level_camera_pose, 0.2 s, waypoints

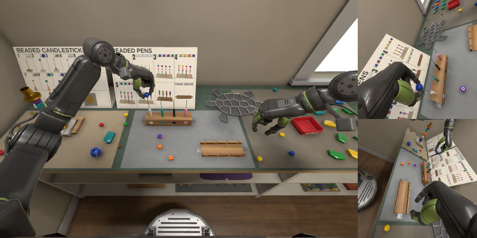R 278 396 280, -1 100 -2, -94 0 35, 12, tips 15 28 124, 15 66 126, 6 44 74, -10 40 66, -21 39 59. L -131 383 452, 0 100 -1, -77 -1 -64, 8, tips 15 -30 124, 15 -62 125, 6 -45 64, -10 -41 58, -22 -41 52. Base. Head 0 50. Camera 566, 0 77 64, 100 0 0
R569599320499600498406500535012t500500500i500500500m500500500r500500500l500500500 L467596363500600499423499436008t500500500i500500500m500500500r500500500l500500500 B500500500 E500500

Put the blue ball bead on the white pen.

Ri500499500l501500499 L467597363500600500423500436000t501494498i501507498l501500500
